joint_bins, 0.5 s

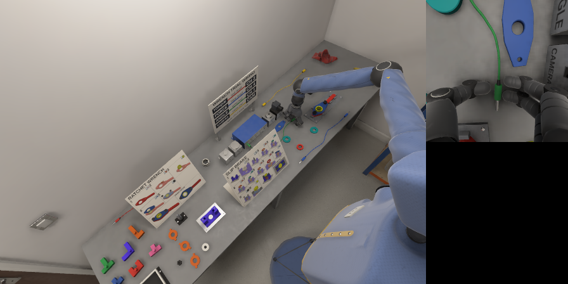R joints 79 58 -113 78 -57 0 117, 739 -613 802, 0 -1 -100, 99 -11 0, 21, tips 0 -23 158, 15 21 160, -15 21 160. Torso joints 867. Base. Camera 245 345 2245, 47 -26 -85, -67 -73 -14

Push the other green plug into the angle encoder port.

128 128 128 127 128 128 128 12 128 134 128 128 121 128 128 121 128 128 128 128 128
